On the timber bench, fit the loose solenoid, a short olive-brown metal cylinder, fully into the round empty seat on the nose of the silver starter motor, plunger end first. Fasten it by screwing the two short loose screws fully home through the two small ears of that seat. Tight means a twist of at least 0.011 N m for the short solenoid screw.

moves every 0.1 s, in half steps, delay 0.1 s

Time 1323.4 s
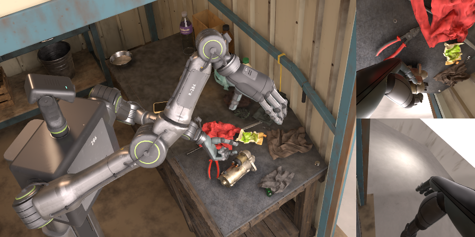C544 R523722479500600500594500467114t518487647i525624648m505625649r485625645l467623622e446729458 L510902602599510492511401511015t518469648i519425648m507448588r488452578l474453571e384865638

L501518494i499496501
L505502491i499493501
L505492491
L503488494
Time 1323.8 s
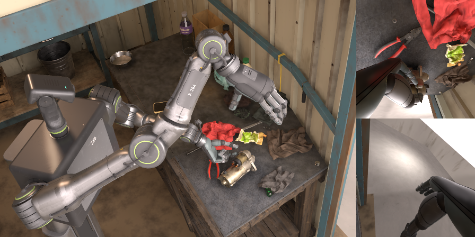C544 R524722479500600500594500467114t518487647i525624648m505625649r485625645l467623622e446729458 L511905601599510493511401511017t518469648i518421649m507448588r488452578l474453571e384866636

L501488496
L498488498
L498490498
hold
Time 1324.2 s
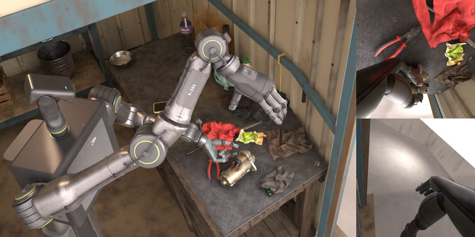C544 R523722479500600500594500467114t518487647i525624648m505625649r485625645l467623622e446729458 L511903600599510493511401511018t518469648i518418649m507448588r488452578l474453571e385866636

L501494496i500501500
hold
Li500502500
hold
Li499503500
Li499504500
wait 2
Li500505499
hold
